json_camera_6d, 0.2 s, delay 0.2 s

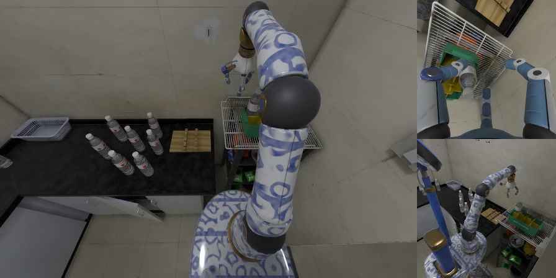R 135 -246 633, -1 41 91, -2 -91 41, 75, tips 0 -46 147, 39 23 147, -39 23 147. Base. Head 0 52. Camera 849, 0 -62 -78
{"arm": {"position": [0.135, -0.246, 0.633], "rotation": [-1.000, 0.014, -0.016, -0.020, -0.912, 0.409], "gripper": 0.075, "thumb": [0.000, -0.046, 0.147], "index": [0.039, 0.023, 0.147], "middle": [-0.039, 0.023, 0.147]}, "base": [0.000, 0.000, 0.000], "head": [-0.001, 0.902]}

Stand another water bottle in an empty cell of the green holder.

{"arm": {"position": [0.035, -0.219, 0.655], "rotation": [-0.989, 0.107, -0.102, -0.138, -0.911, 0.387], "gripper": 0.076, "thumb": [0.000, -0.046, 0.147], "index": [0.039, 0.023, 0.147], "middle": [-0.040, 0.023, 0.147]}, "base": [0.000, 0.000, 0.000], "head": [-0.003, 0.901]}
